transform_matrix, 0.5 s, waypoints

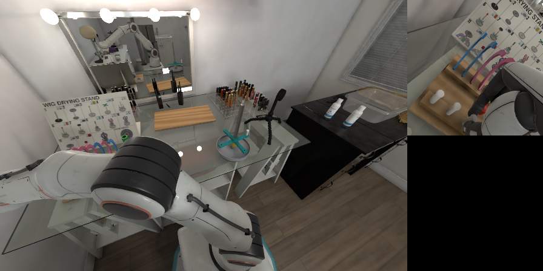R 478 532 53, 9 -9 -99, 99 7 8, 0, tips 22 50 176, 23 79 178, 9 62 97, -14 57 87, -30 57 78. Base. Camera 18 130 631, 68 -25 -69, -34 -94 0
matrix: -0.060 0.994 0.089 0.478 0.993 0.068 -0.093 0.532 -0.098 0.083 -0.992 0.053; gripper: 0.000; thumb: 0.022 0.050 0.176; index: 0.023 0.079 0.178; middle: 0.009 0.062 0.097; ring: -0.014 0.057 0.087; little: -0.030 0.057 0.078
base: 0.000 0.000 0.000

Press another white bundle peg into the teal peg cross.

matrix: -0.069 0.993 0.101 0.478 0.993 0.078 -0.090 0.532 -0.098 0.094 -0.991 0.055; thumb: 0.022 0.057 0.175; index: 0.024 0.073 0.176; middle: 0.009 0.063 0.092; ring: -0.015 0.060 0.082; little: -0.030 0.058 0.075
base: 0.000 0.000 -0.001
